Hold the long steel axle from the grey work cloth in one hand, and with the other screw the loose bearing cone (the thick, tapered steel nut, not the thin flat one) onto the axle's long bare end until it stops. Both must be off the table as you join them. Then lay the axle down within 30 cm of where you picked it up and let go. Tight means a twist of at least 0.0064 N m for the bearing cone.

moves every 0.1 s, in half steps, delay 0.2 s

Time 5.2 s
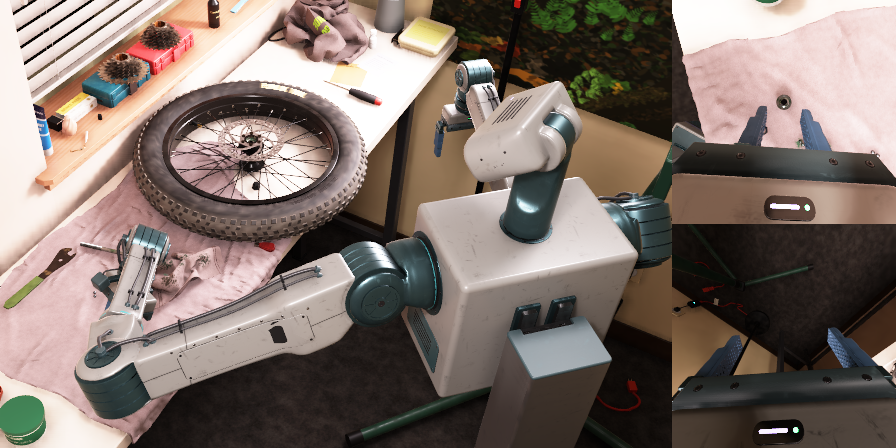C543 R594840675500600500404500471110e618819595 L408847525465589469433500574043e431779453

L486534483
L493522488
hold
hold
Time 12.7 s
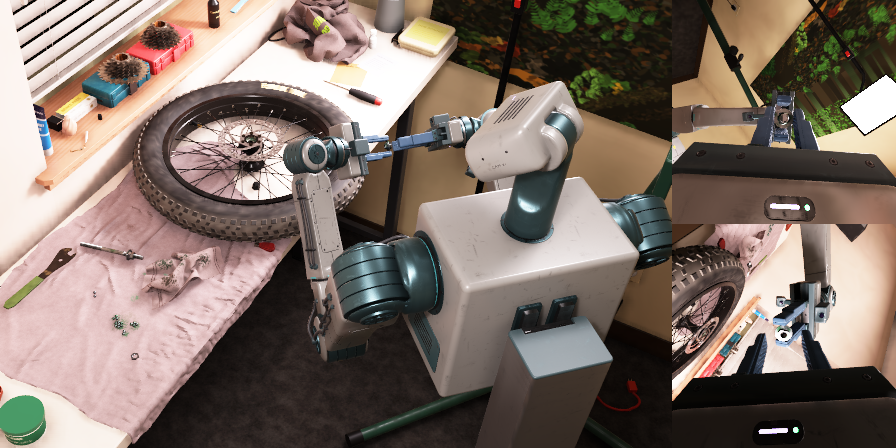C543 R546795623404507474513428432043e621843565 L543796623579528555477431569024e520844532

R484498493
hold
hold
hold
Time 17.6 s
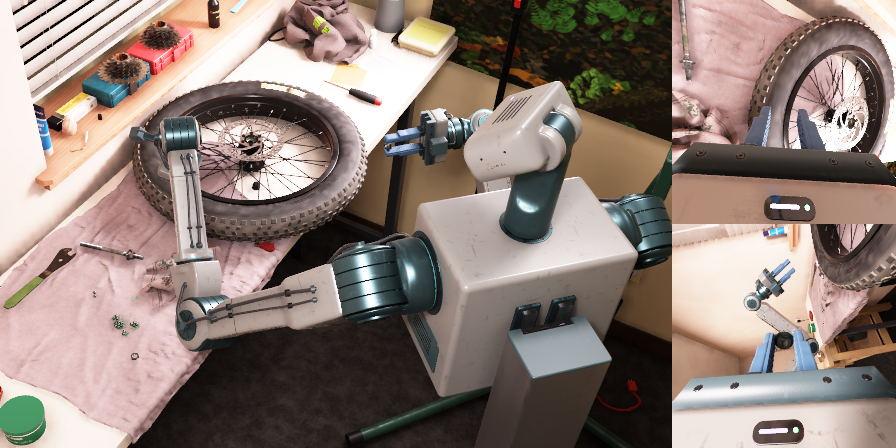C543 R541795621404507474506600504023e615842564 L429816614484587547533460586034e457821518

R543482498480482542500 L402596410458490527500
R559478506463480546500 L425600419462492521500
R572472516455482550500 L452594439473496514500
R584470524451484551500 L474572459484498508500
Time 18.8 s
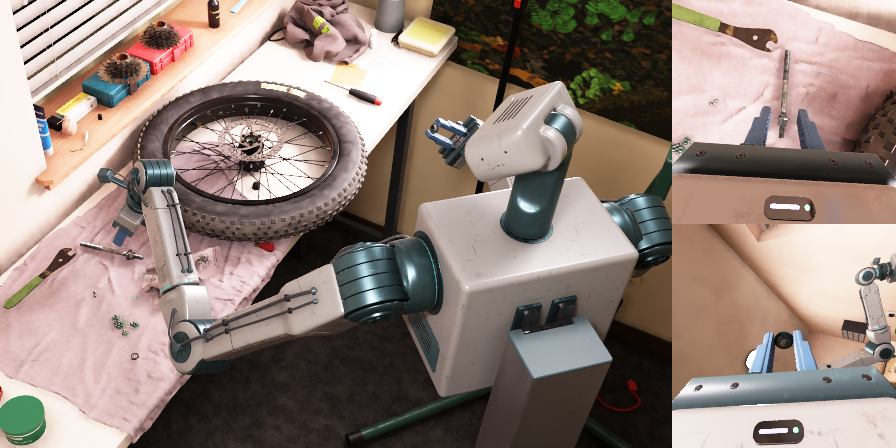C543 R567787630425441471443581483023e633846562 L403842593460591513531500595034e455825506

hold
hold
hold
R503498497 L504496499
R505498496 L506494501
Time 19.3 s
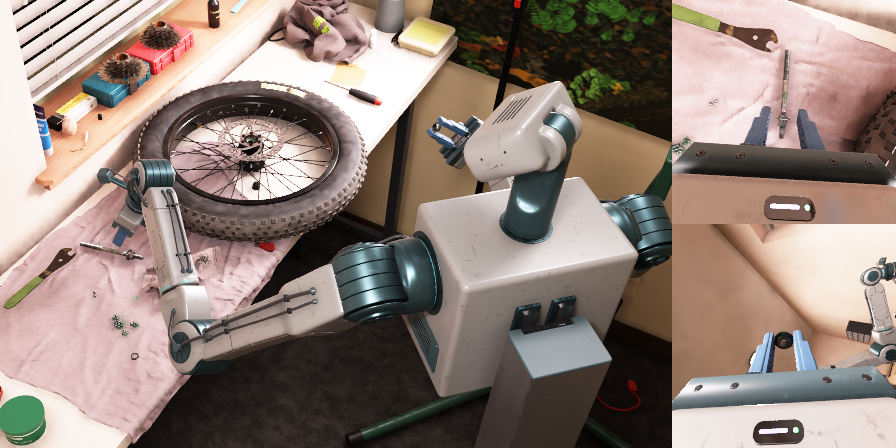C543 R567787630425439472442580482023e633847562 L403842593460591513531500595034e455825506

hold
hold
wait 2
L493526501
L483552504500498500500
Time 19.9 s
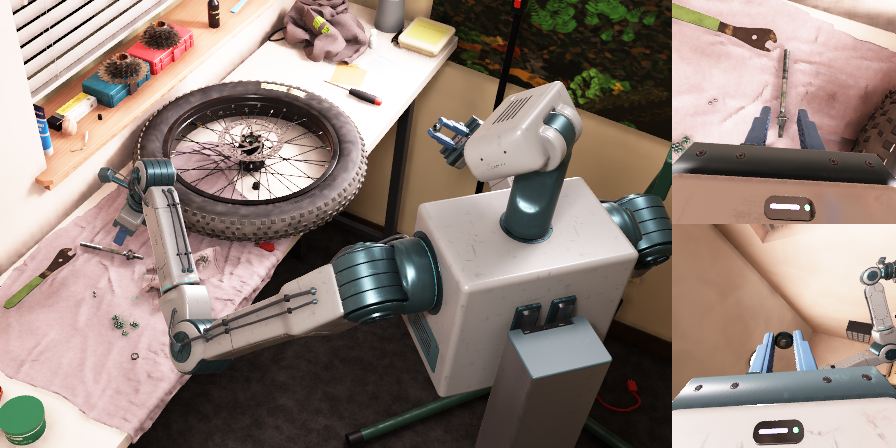C543 R568787630425440472442580482023e634847562 L403841593460591513531500595034e455825507

L475568505
L475564505
L478554505
L484542503
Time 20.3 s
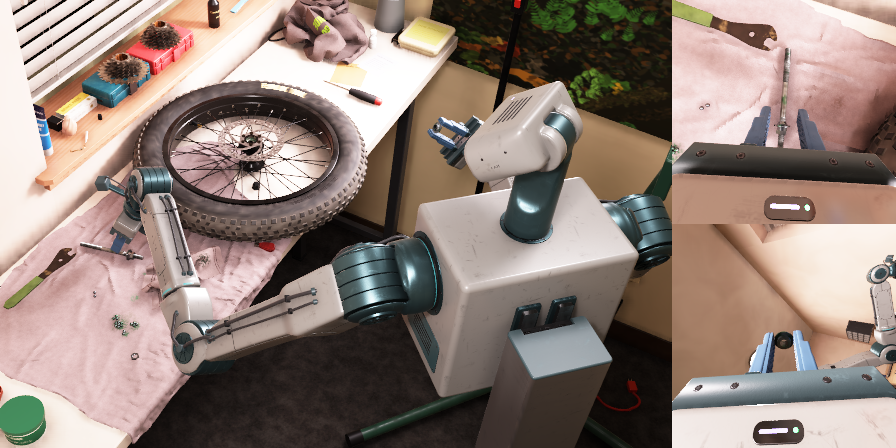C543 R568787630425440472442580482023e634847562 L400849594460591513530500595034e457826507

L491524502
hold
L500502500
L502498499
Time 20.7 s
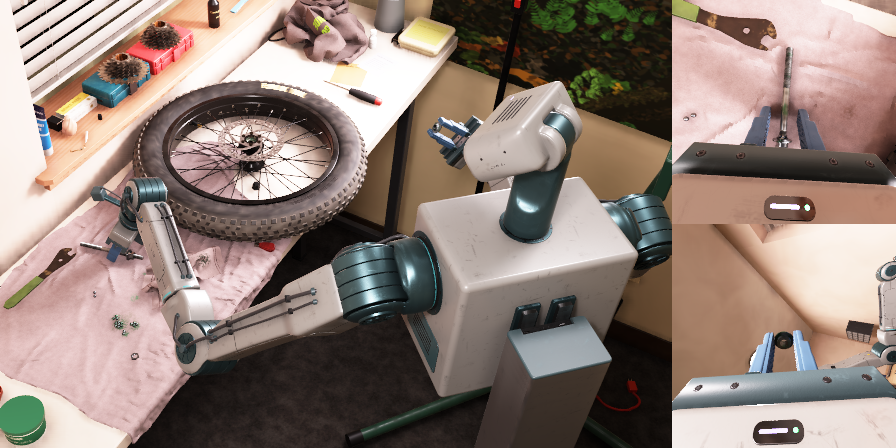C543 R568787630425440472442580482023e634847562 L397856595460591513530500595034e458827508

hold
hold
L502496499498500501466
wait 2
L504496499500500500500
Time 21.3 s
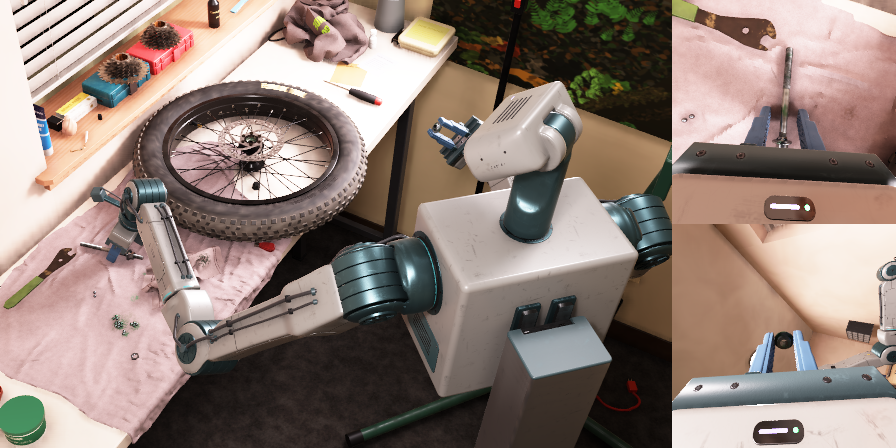C543 R568787630425440472442580482023e634847562 L397857595460591513530500595034e458827508

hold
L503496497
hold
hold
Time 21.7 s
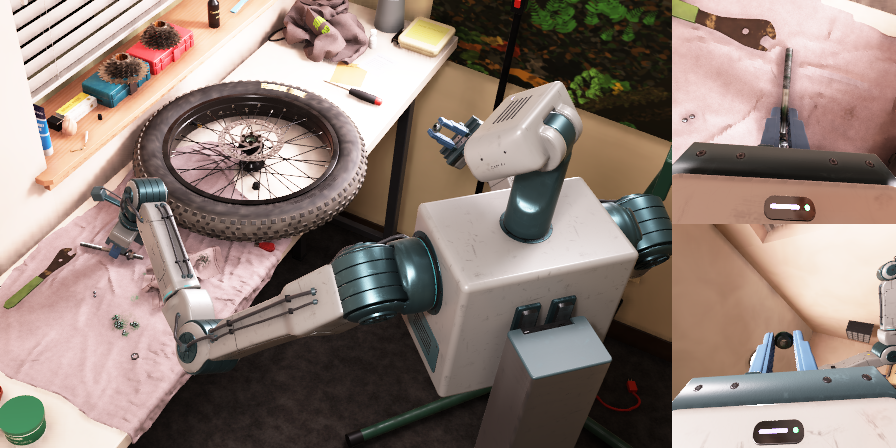C543 R568787630425440472442580482023e634847562 L397856595459591512530501595009e458827508

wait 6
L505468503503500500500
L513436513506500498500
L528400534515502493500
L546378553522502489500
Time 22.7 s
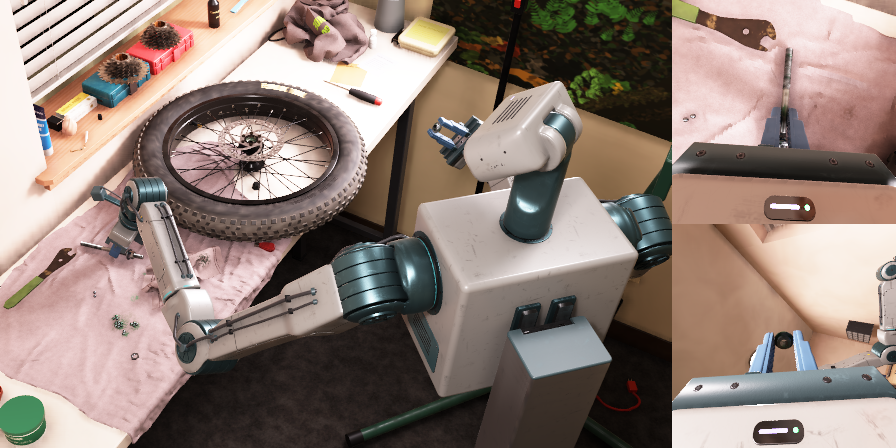C543 R568787630425440472442580482023e634847562 L397855595460591513530500595009e458827508

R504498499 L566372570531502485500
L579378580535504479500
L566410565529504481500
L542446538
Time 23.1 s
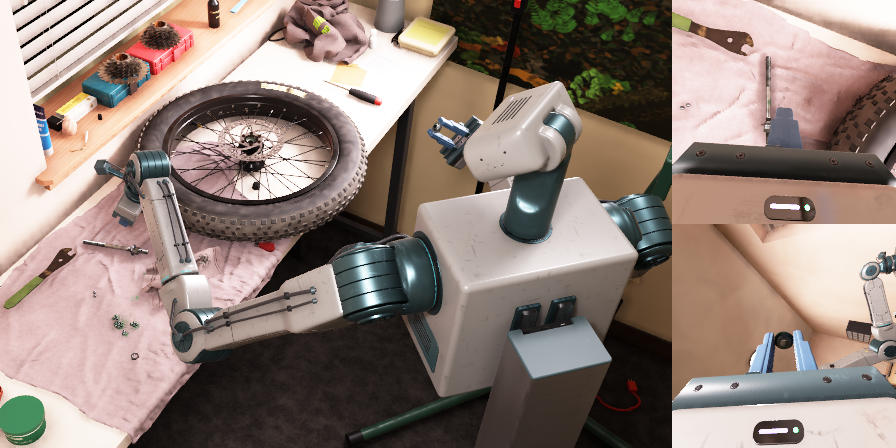C543 R568787630425440472442580482023e634847562 L404837603465590524530486594000e456823512

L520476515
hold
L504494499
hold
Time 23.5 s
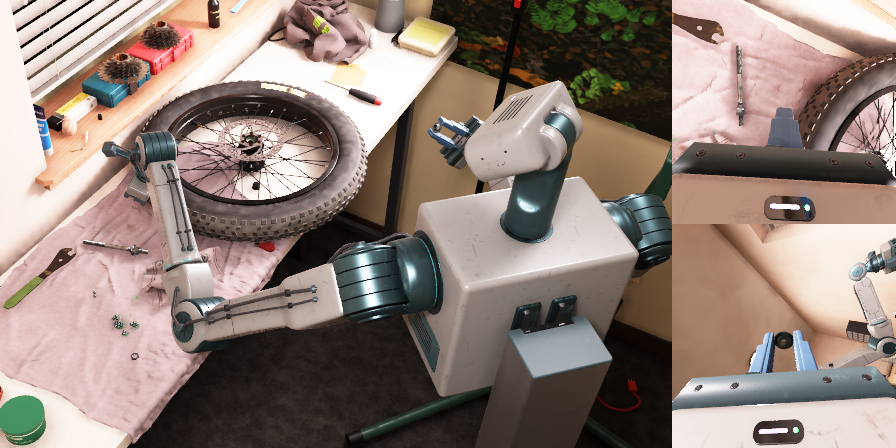C543 R568787630425440472442580482023e634847562 L410829610471590534530475592000e456821516

L503496497500500500534
L496516483495498504500
L483548457486494509500
L470580439476490512500
L460598432469488515500
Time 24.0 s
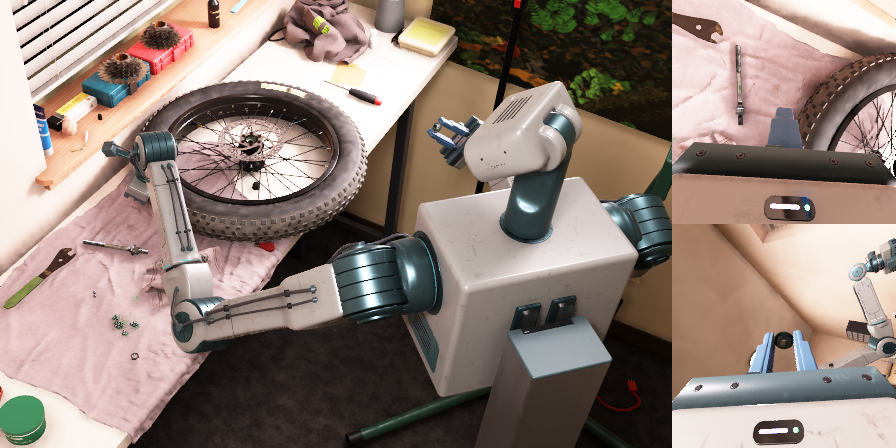C543 R568787630425440472442580482023e634847562 L410829610471590533530475592000e456821516

L457600442469488515500
L460594461473490514500
L467580478480494511500
L473566489
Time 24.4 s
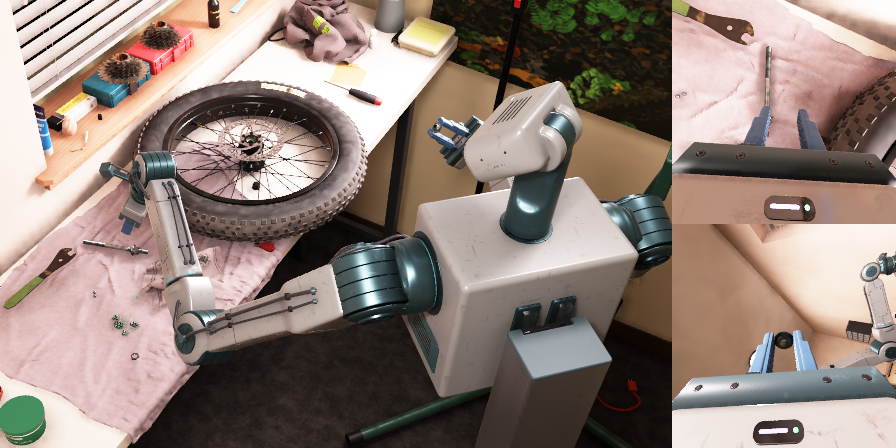C543 R567787630425440472442580482023e634847562 L405843600464591519526491596034e458825512

L482544494495498504500
L492524496
L497508497
hold
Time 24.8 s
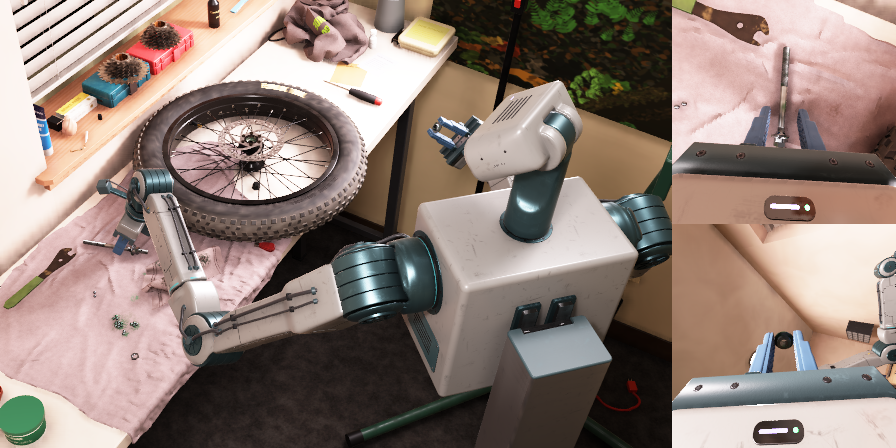C543 R568787630425440472442580482023e634847562 L399855598459591510524500597034e460827513

hold
L503496500500500500466
hold
L502496499
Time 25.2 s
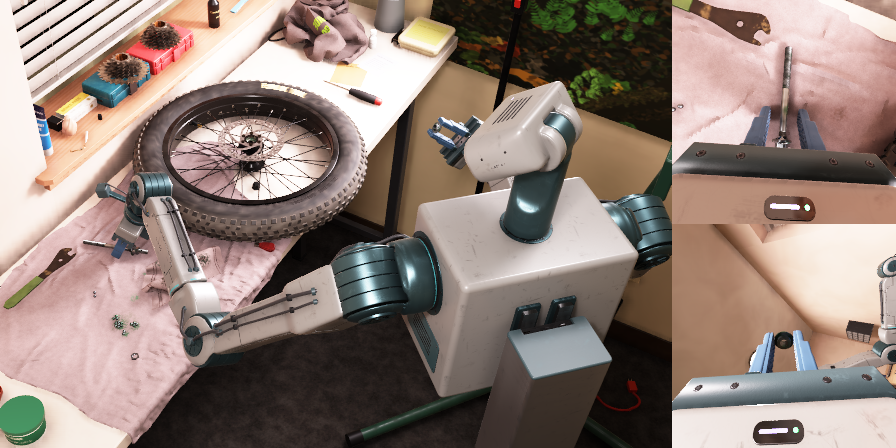C543 R568787630425440472442580482023e634847562 L399856598459591510523500597034e461827513

hold
hold
hold
hold
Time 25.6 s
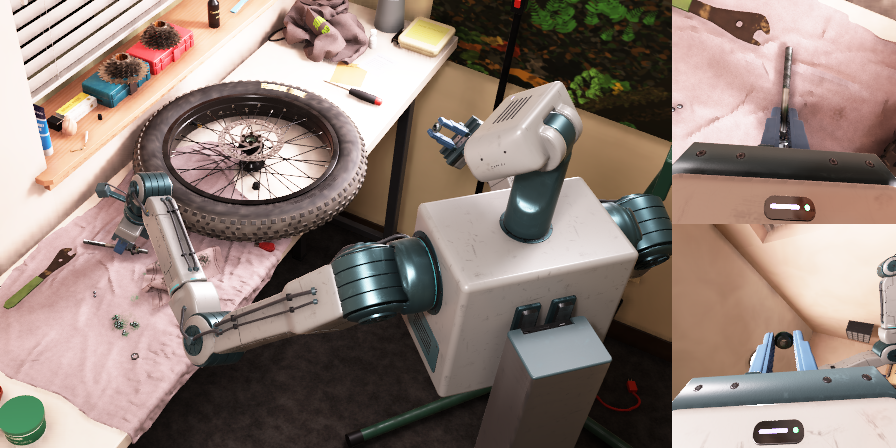C543 R568787630425440472442580482023e634847562 L399856598459591510524500597009e461827513

hold
L507468505503500500500
L514436514507500499500
L530400533515502496500
L548378551524502491500
L567372569530504486500
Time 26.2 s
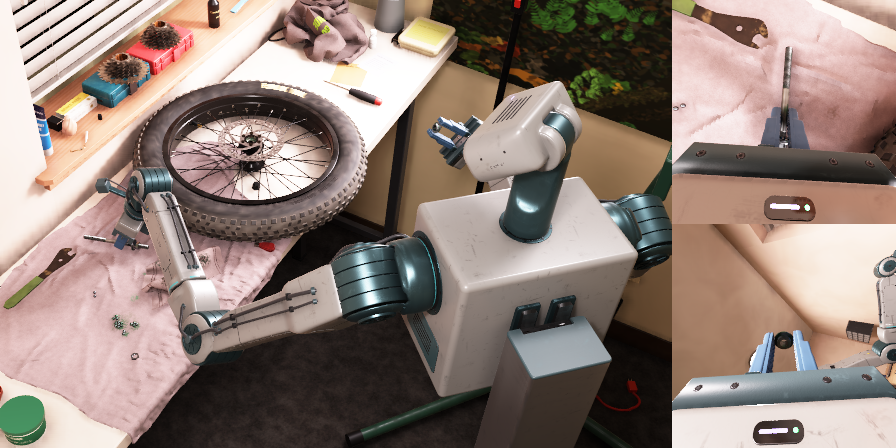C543 R567787630425440472442580482023e634847562 L400852599459591512524498597009e460827514

L580374579536506481500
L596384585539508475500
L607392586541508471500
L618400584540508467500
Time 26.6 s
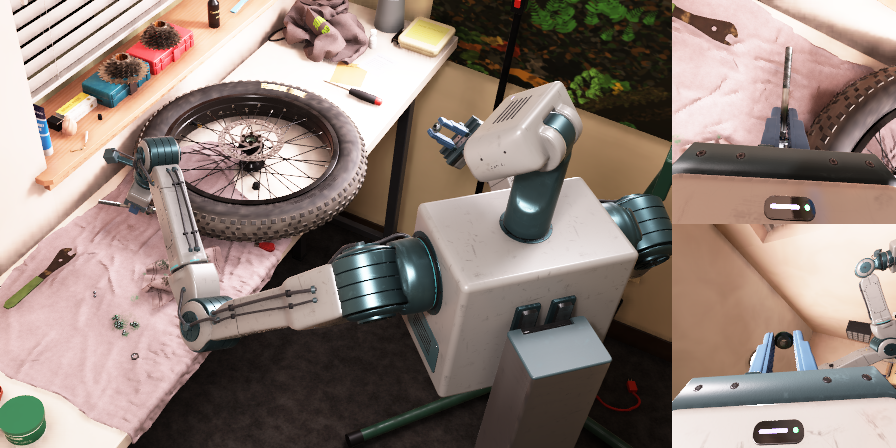C543 R568787630425440472442580482023e634847562 L409833610467590527525481595009e459823519

L630406582539510463500
L639414577538512458500
L647422571536512452500
L656430563533514449500
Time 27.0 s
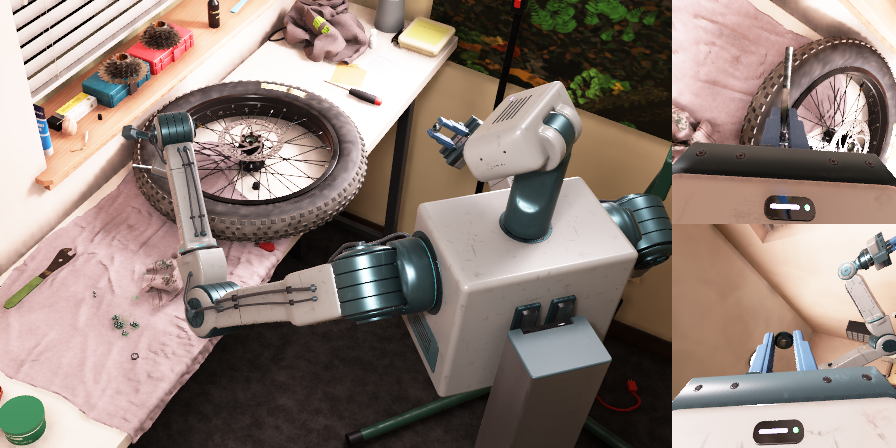C543 R567787630425440472442580482023e634847562 L427818624484587547523457587009e461821526

L661434557531514443500
L667440546526516440500
L671444538522516435500
L673446528518516431500
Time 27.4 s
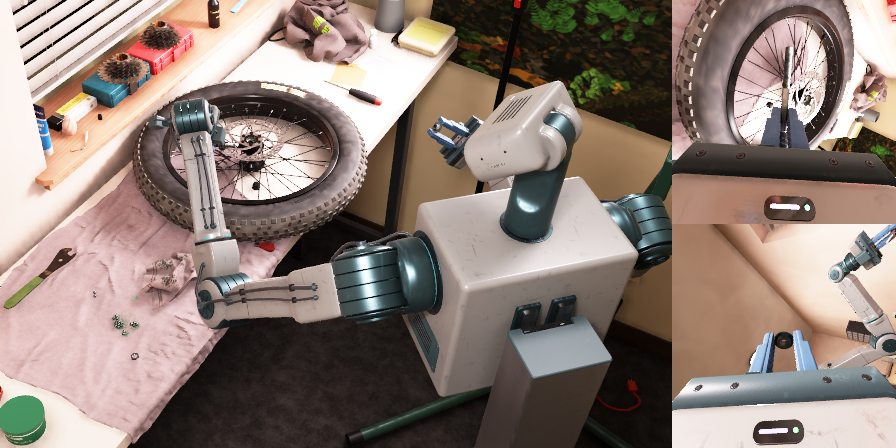C543 R568787630425440472442580482023e634847562 L451807634511577562514437576009e465821532

L676450518514518429500
L677450507509520426500
L676450497504522419500
L672448485499524418500
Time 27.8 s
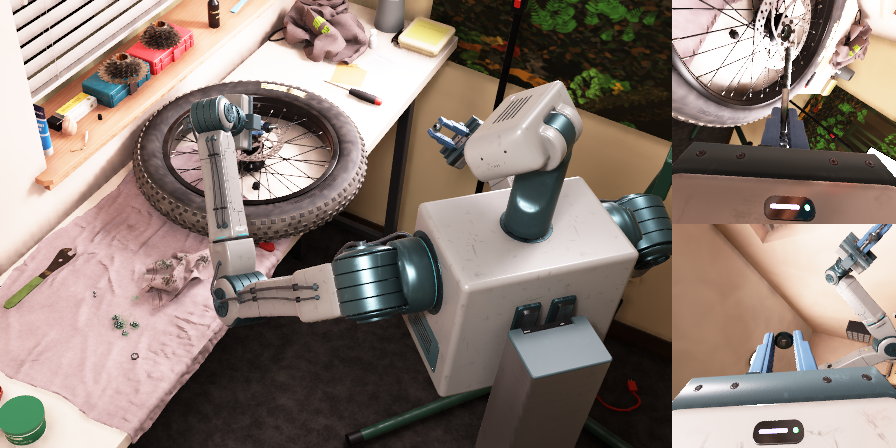C543 R568787630425440472442580482023e634847562 L477800639542561567496428569009e472824536

L664446476494524417500
L654446467488526416500
L644444461485528416500
L632440456482530419500
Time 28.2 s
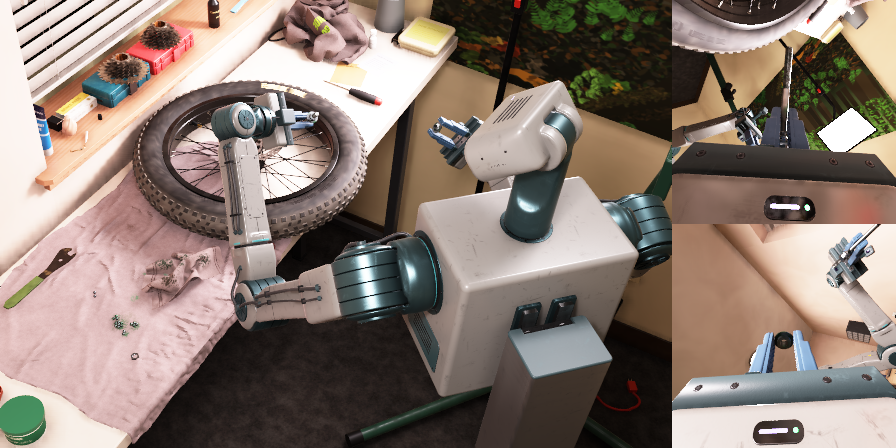C543 R568787630425439472442580482023e634847562 L504792637571537560474435571009e482829538

L622436454481530420500
L611432450479534421500
L602430447479536421500
L596426447479538424500
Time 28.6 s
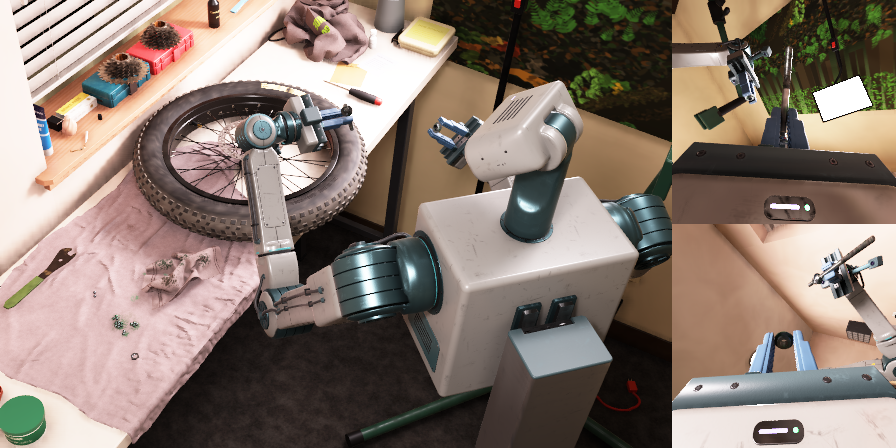C543 R568787630426439472442580482023e634847562 L524783631589506545462456581009e493835538

L591430451480538428500
L586448463484534440500
L577472478490526456500
L554488490
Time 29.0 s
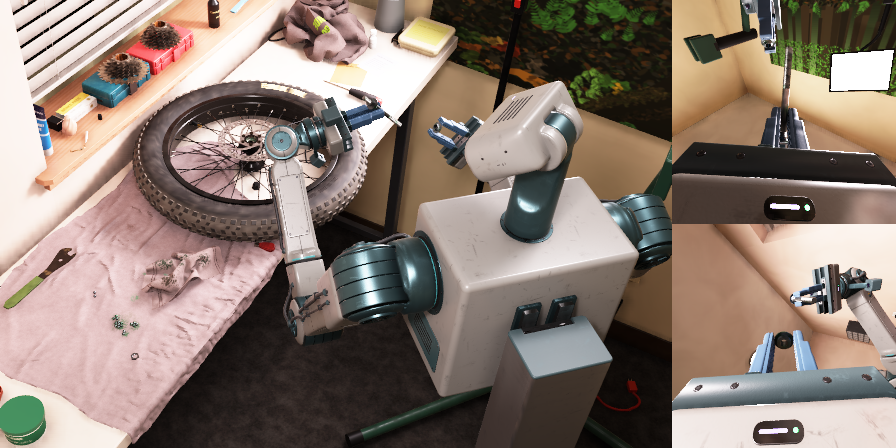C543 R568787630426439472442580482023e634847562 L540772624592473528466481592009e508839538

hold
hold
hold
L499498496
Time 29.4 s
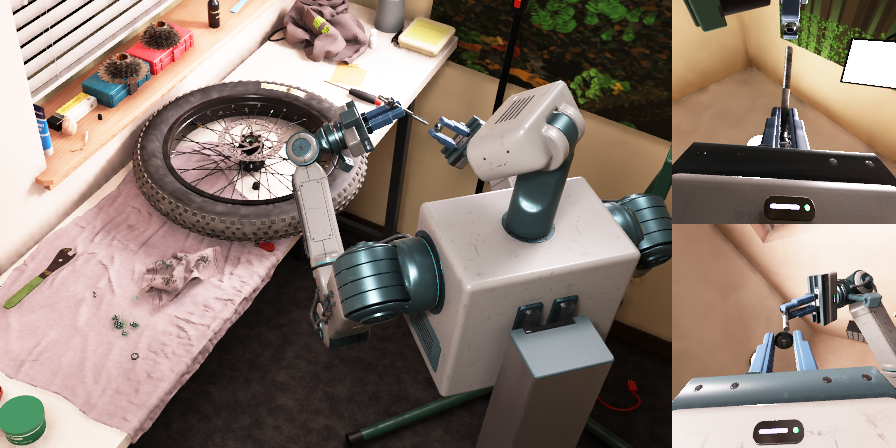C543 R568787630426439472442579482023e634847562 L548770622589461521473489595009e521841538

hold
hold
hold
L500498497
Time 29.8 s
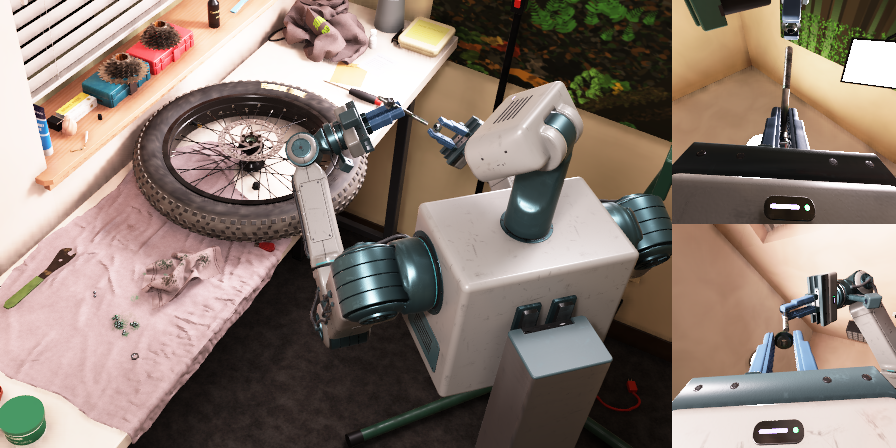C543 R568787630426439472442580482023e634847562 L548770622589460521473489596009e521841538

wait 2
R492492494 L499498496
R485488491
R478484489
R477484488500500503500
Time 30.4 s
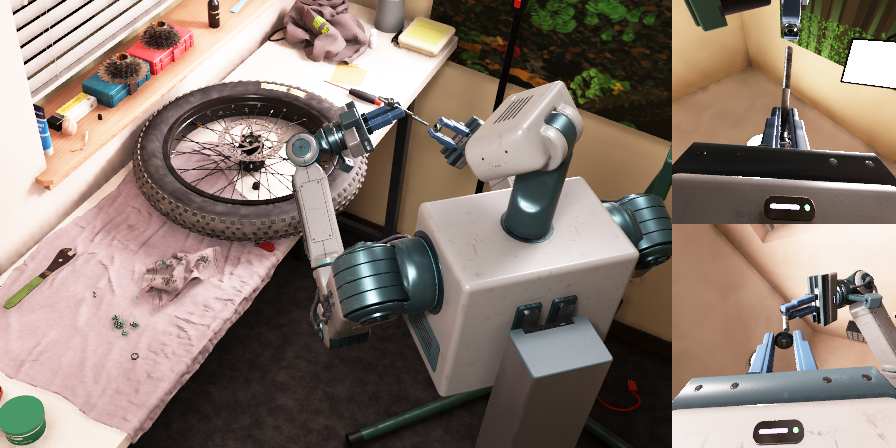C543 R568787630425439472442580482023e633847562 L548771622589460521473489596009e521841538

R480486488
R485488491
R489490493500500500500
R493490495
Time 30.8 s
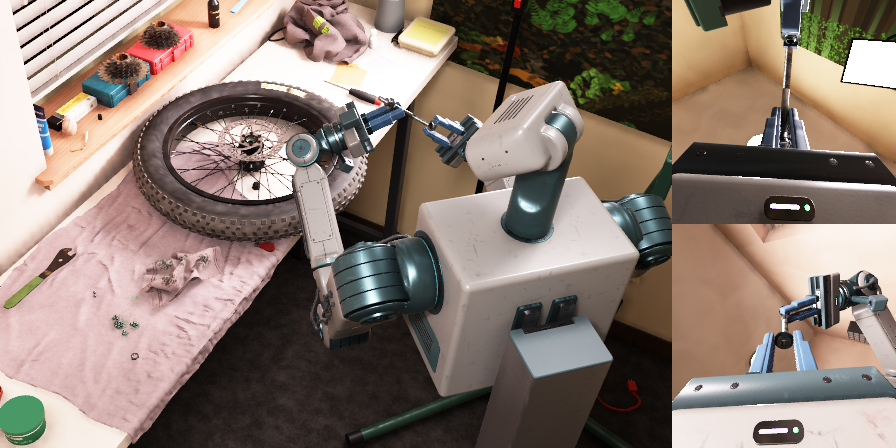C543 R564785629426439472441579482023e630847561 L548771622589460521473489596009e521841538

R496492495
R497494497495496497500
R499496496467472488500
R497496497434446477500
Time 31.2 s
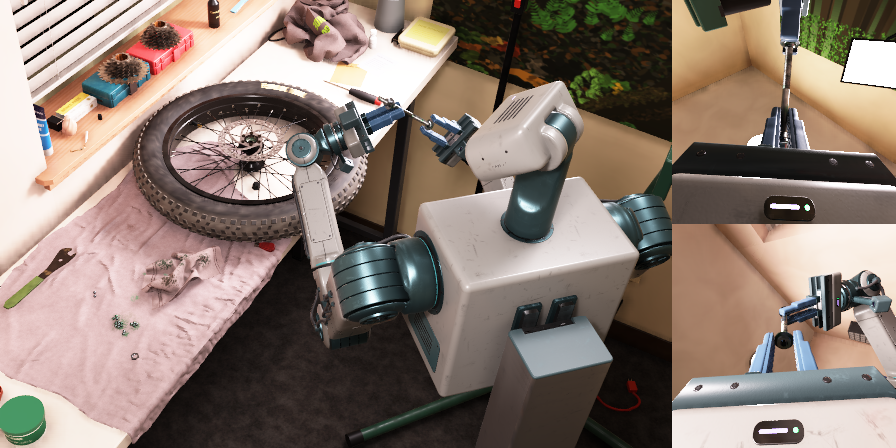C543 R563784628426439472441579482023e629847561 L548771622589460521473489595009e521841538

R499496496410424466500
R499496496396414462500
R499496496392410460500
R500496497389408459500
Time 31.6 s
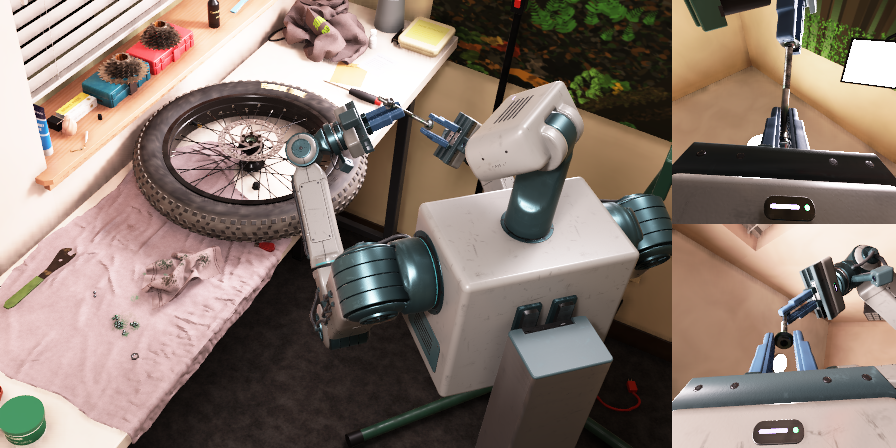C543 R563784628426439472457575450023e628847561 L548771622589460521472489595009e521841538

R500496497389406459500
R499496498389406459500
R497496497388408458500
R497496497388408458500
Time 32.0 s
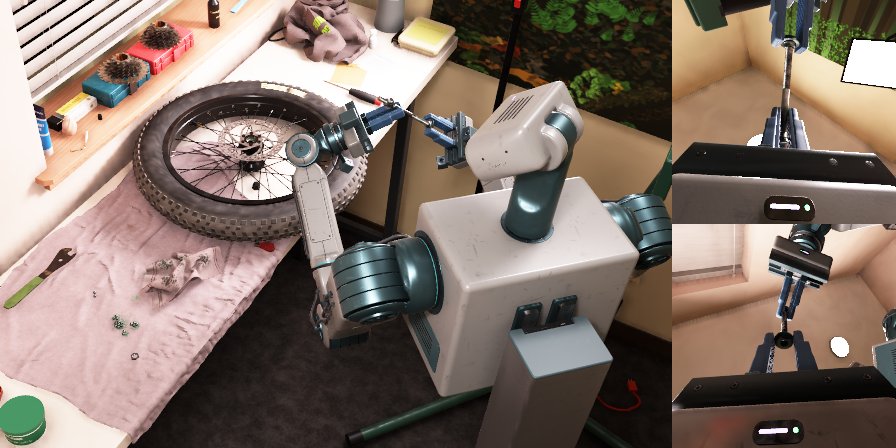C543 R563784628426439472507534406023e628847561 L548771622589460521473489596009e521841538

R499496496389408457500
R499496496389408459500
R500496497389406459500
R500496497389406459500
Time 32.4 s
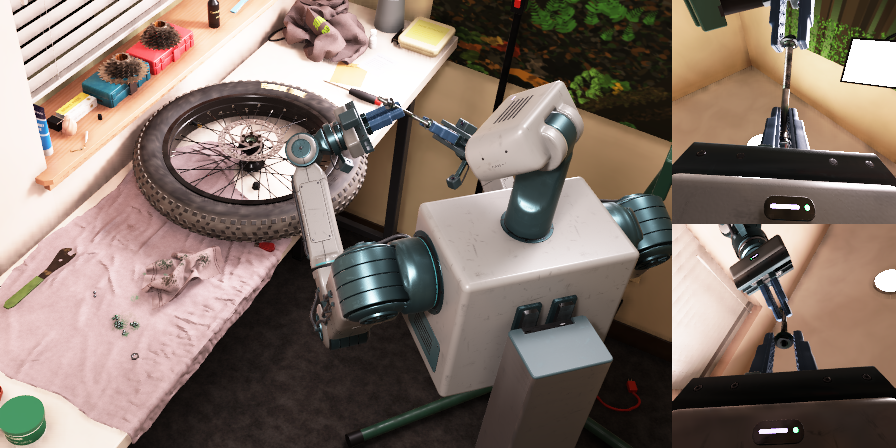C543 R563784628426439472554471421023e628847561 L548771622589460521472489595009e521841538

R499496496389406459500
R499496496389408459500
R499496496389408459500
R499494496389408459500
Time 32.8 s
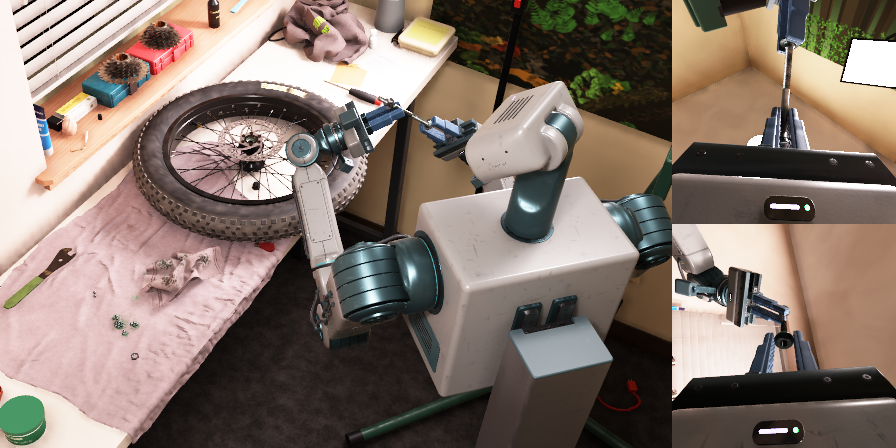C543 R563784628426439472566426485023e628846561 L548771622589461521472489595009e521841538

R499494496389406459500
R499494498388406458500
R499496498388408458500
R499496498388408458500
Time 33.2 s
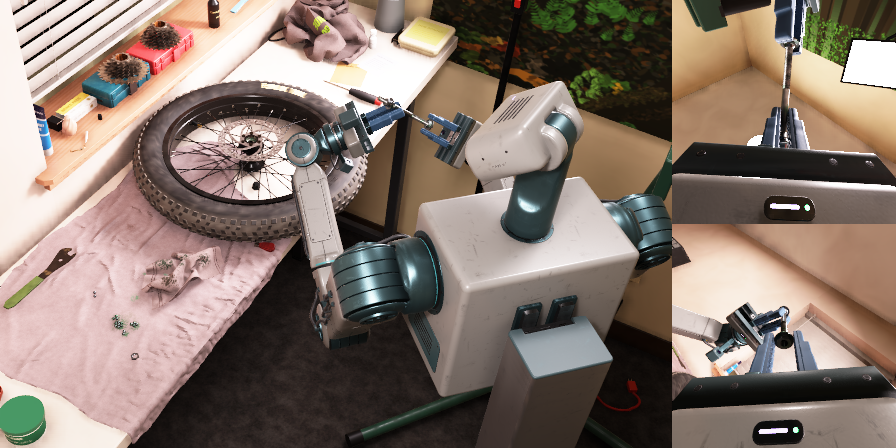C543 R563784628426439472537428559023e628846561 L548771622589461521473489595009e521841538

R499496496388408458500
R499496496388408458500
R499496496388408458500
R499496496389408459500
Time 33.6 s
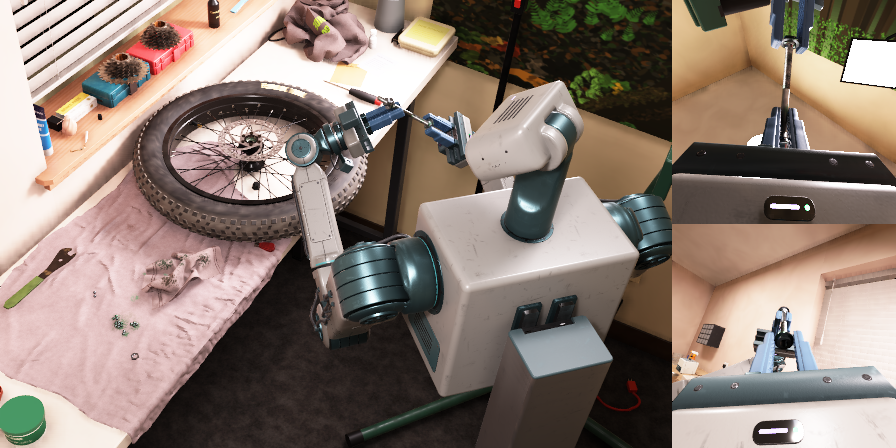C543 R563784628426439472484475595023e628846561 L548771622589460521472489595009e521841538

R497496497389408459500
R499496498394412460500
R502498499422436471500
R504500499455462483500
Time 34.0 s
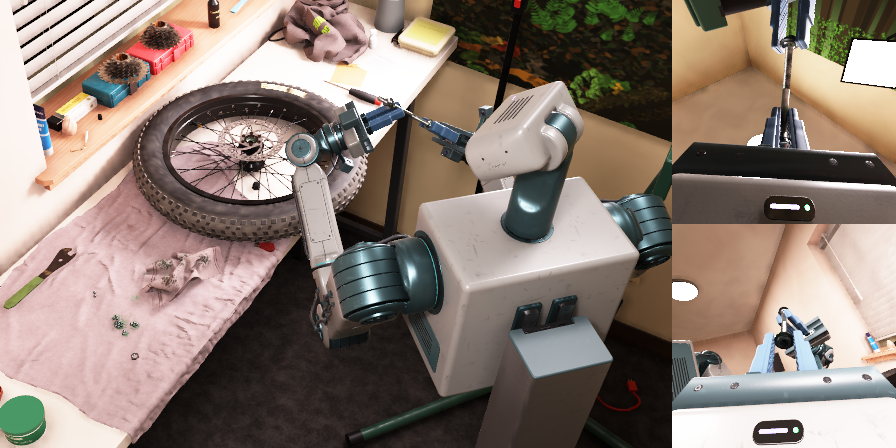C543 R563784628426439472441538572023e628846561 L548771622589460521472489595009e521841538

hold
hold
hold
hold
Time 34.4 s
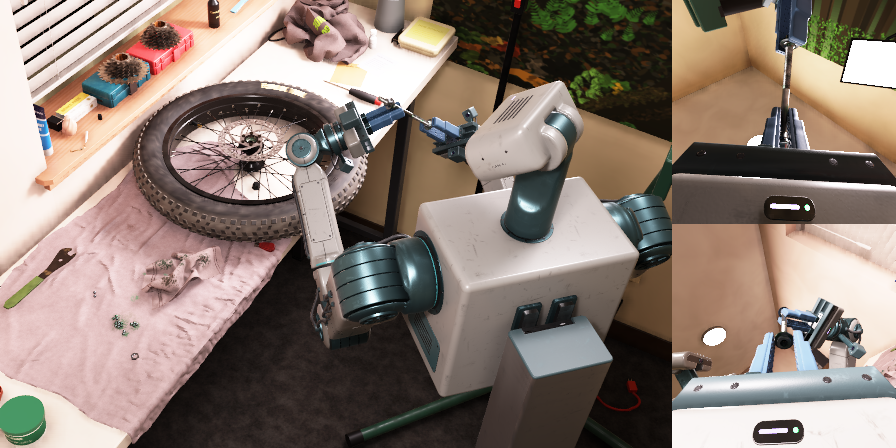C543 R563784628426439472433565536023e628846561 L548771622589461521472489595009e522841538

hold
R503498497500500500511
hold
hold
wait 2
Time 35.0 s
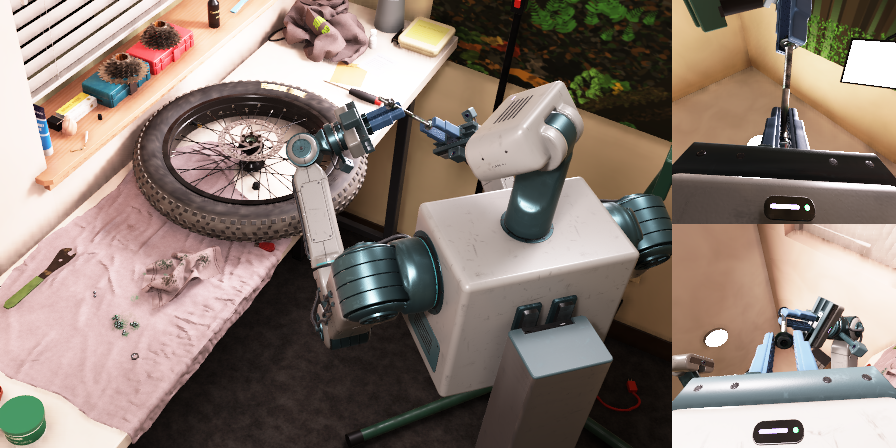C543 R563784628426439472433565535023e629846561 L548771622589461521472489595009e522841538

hold
R499498496
R499496496
R498496494518512506500
R499496496548538517500
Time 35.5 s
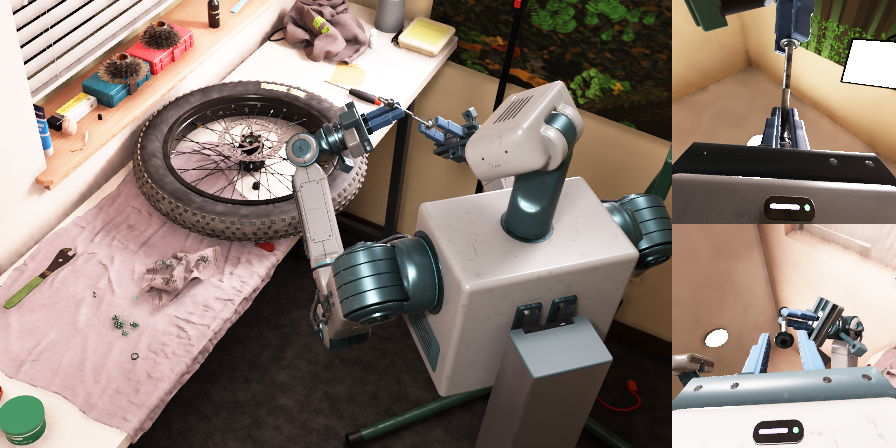C543 R563784628426439472433565535034e629846561 L548771622589460521473489596009e521841538

R497496497578562529500
R500498497595578536500
R500498497603584540500
R500498497606586540500
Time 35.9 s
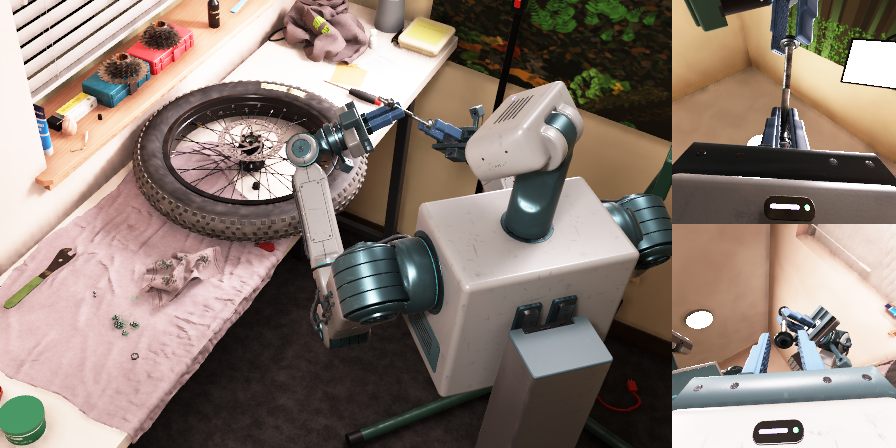C543 R563784628426439471438546563034e629846561 L548771622589460521473489596009e521841538

R500496497606586540500
R500496497606586540500
R500496497606586540500
R500498497606586540500
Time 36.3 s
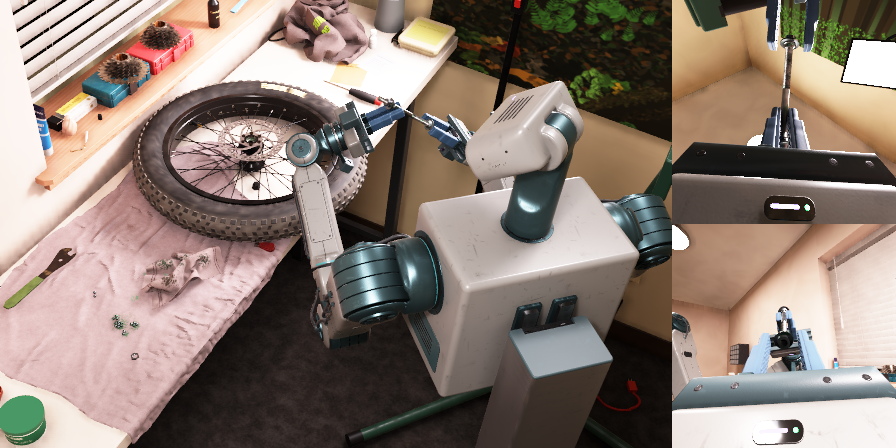C543 R563784628426439471472489595034e629846561 L548771622589460521473489596009e521841538

R500498497606586540500
R500498497606586540500
R500498497607586542500
R500498497607588542500
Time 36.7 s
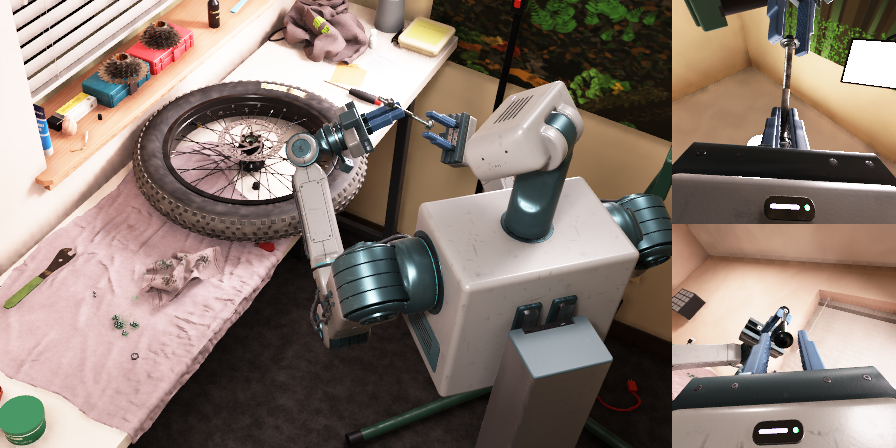C543 R563784628426439471522437575034e629846561 L548771622589460521473489596009e521841538

R500496497607588542500
R500496497606588540500
R500496497606586540500
R502498496606586540500
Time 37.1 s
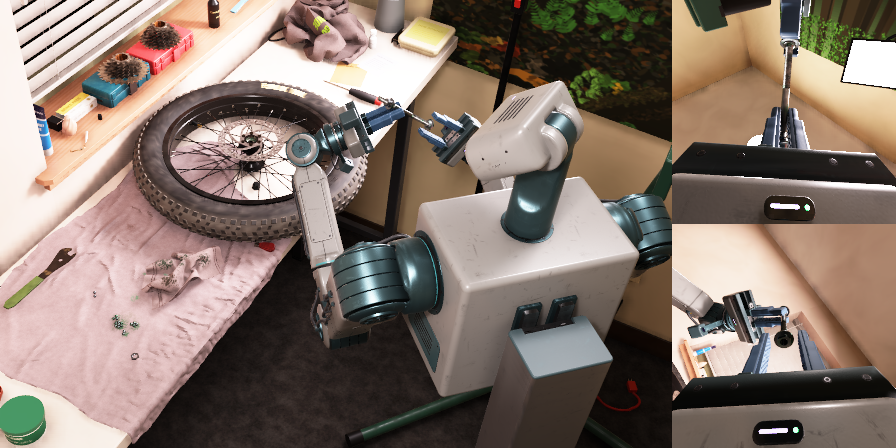C543 R563784628426439471561421511034e628846561 L548771622589460521473489596009e521841538

R500498497606586540500
R500498497606586540500
R500498497606588540500
R500496497607588542500
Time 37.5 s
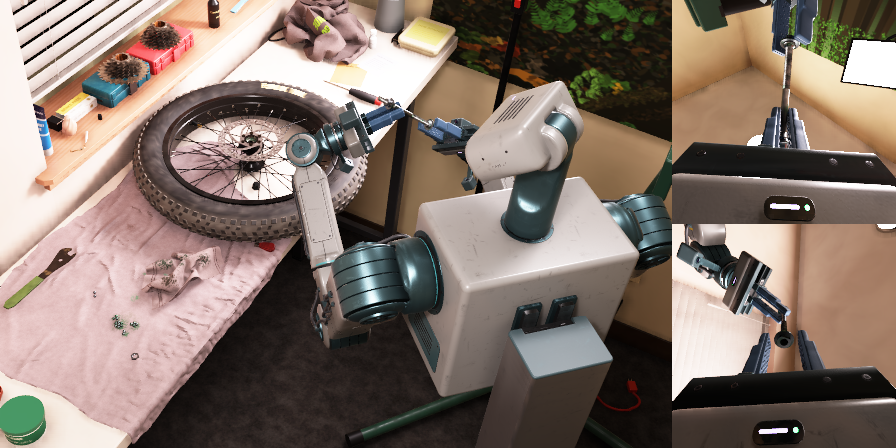C543 R563784628426439471564450442034e629846561 L548771622589460521473489596009e521841538

R499496496593572527500
R496496495567548502500
R496498495541526477500
R496498495524512462500
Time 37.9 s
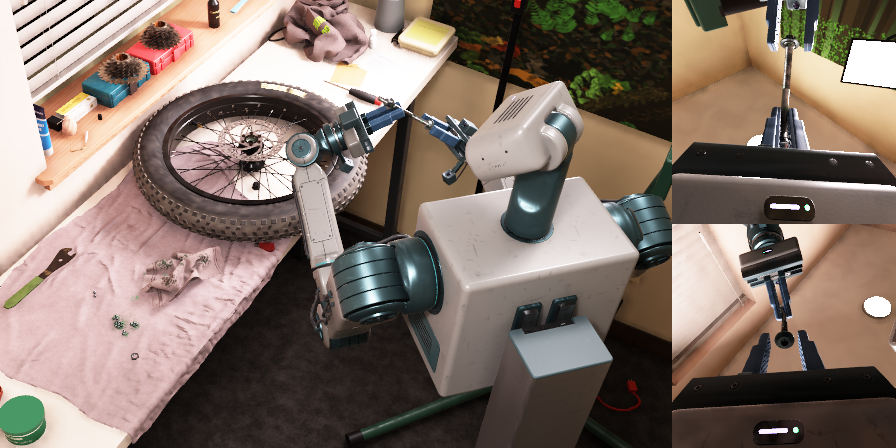C543 R563784628425441471534502406034e629846561 L548771622589460521473489596009e521841538

R496498495517508458500
R493498495514506455500
R493500495514506455500
R492500496513504453500
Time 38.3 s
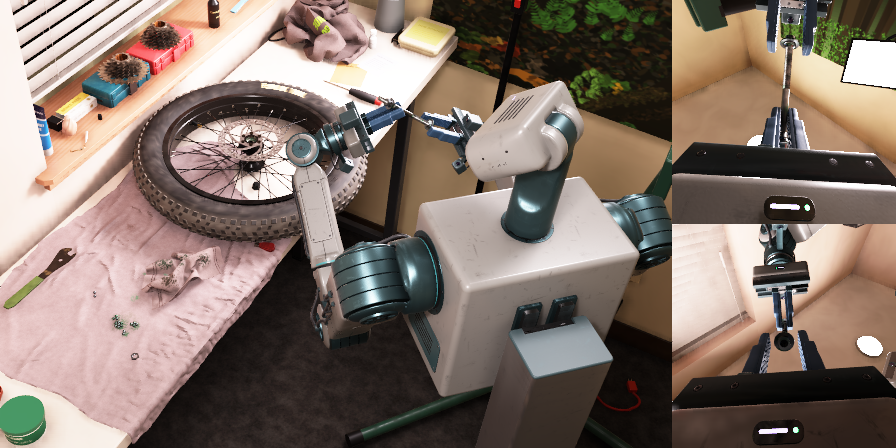C543 R562784628413460470528511405034e633845565 L548771622589460521473489596009e521841538

R493502495513504453500
R493502495513506453500
R495504497514506455500
R495504497514506455500
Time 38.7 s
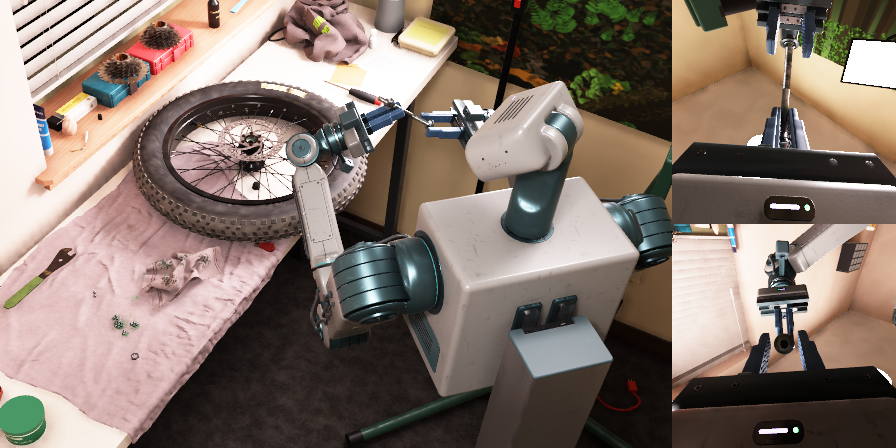C543 R561785627406485470528511405034e635842570 L548771622589460521473489596009e521841538

R495504497514506455500
R495504497513506453500
R495506497513506453500
R496506498513506453500
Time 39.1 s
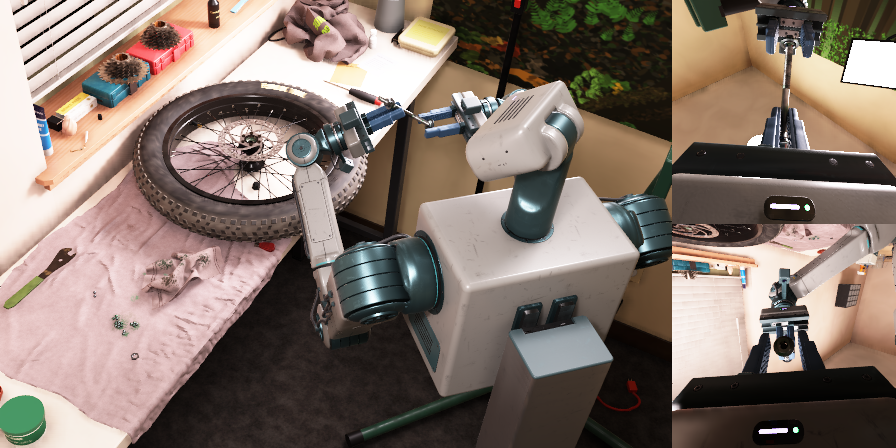C543 R560786627404511473528512405034e634839576 L548771622589460521473489596009e521841538

R497506497512504461500
R500502497508502475500
R500500497
hold
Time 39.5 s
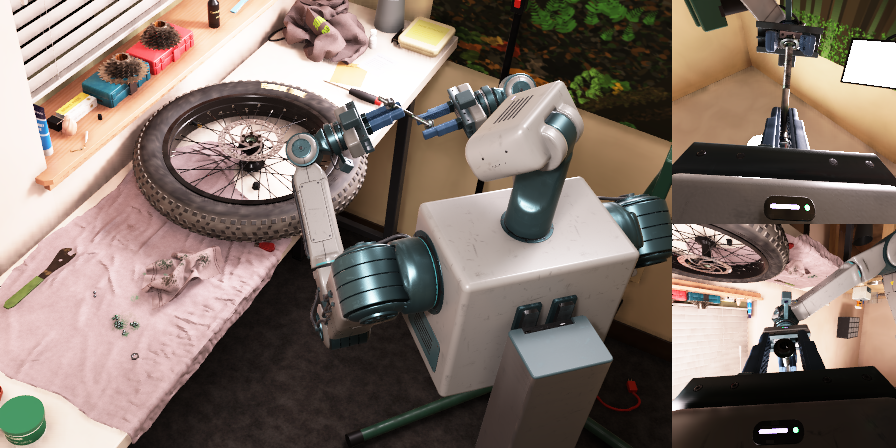C543 R559787627409534478528512405034e629835581 L548771622589460521473489596009e521841538

hold
hold
hold
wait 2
R496496495
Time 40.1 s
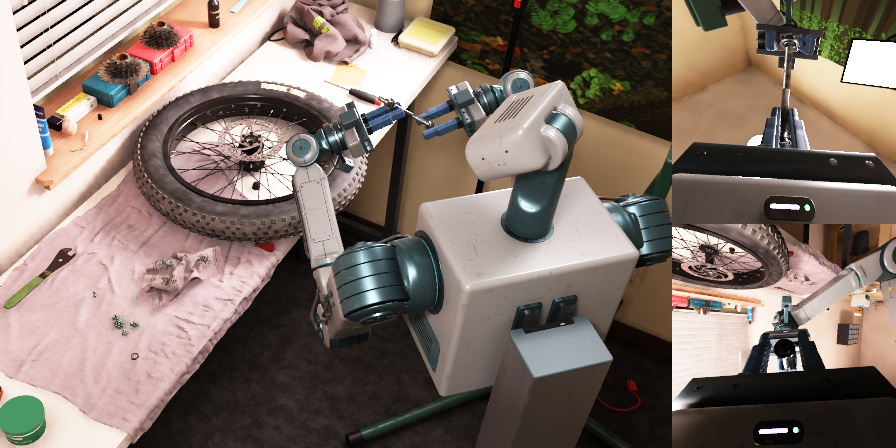C543 R559787627410538478528512405034e627834582 L548771622589460521473489596009e521841538

hold
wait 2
R500498497
hold
hold
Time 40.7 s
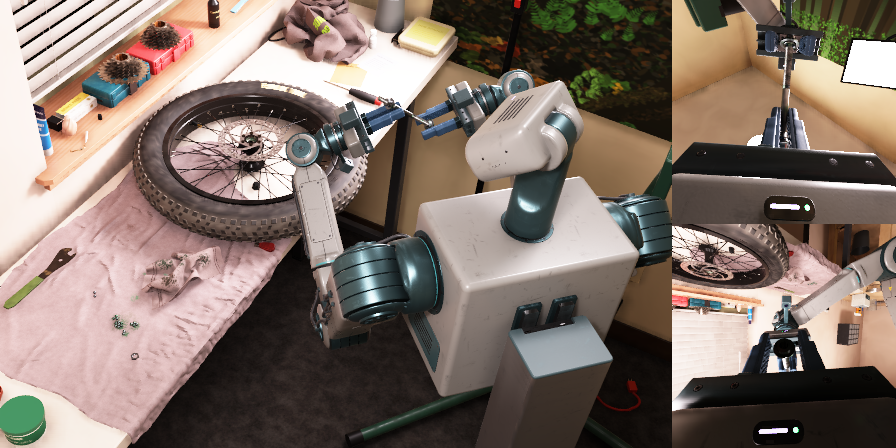C543 R559787627410538478528512405034e627834581 L548771622589460521473489596009e521841538

R484516500500502500496
R477524503
R501494507
R534450506
R546440496
R534464482 L505498496499502498500
